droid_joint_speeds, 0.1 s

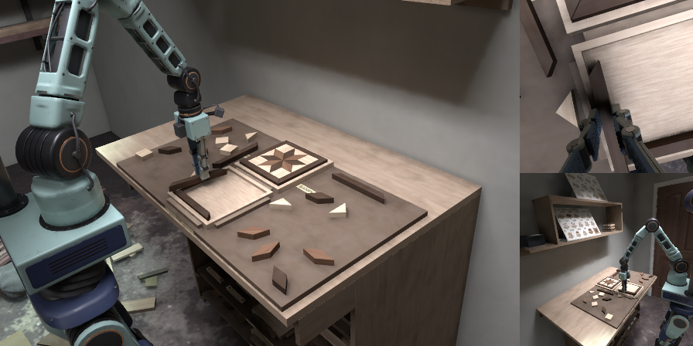R joints -28 29 -10 121 9 30 14, 418 136 68, 1 0 -100, -3 -100 0, 18. Torso joints 439. Base. Camera -132 -950 736, 49 71 -50, 78 -61 -10

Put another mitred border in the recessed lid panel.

[-0.02, -0.09, -0.02, 0.00, -0.03, 0.09, 0.02, 0.92, 0.000, 0.000, 0.000, 0.00]
